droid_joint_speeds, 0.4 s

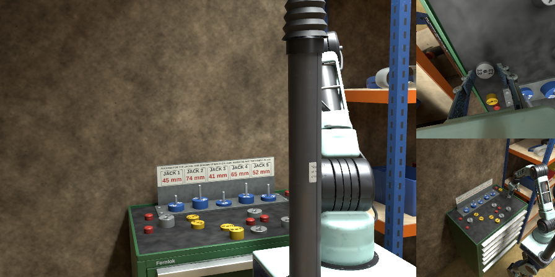R joints 18 34 -10 99 17 38 -38, 545 -218 31, 20 0 -98, 2 100 0, 62. Torso joints 421. Base. Camera -647 432 440, 96 -23 -13, -24 -97 -3

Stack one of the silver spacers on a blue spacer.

[0.01, 0.02, 0.01, 0.00, 0.01, -0.02, -0.01, 0.55, 0.000, 0.000, 0.000, 0.000]
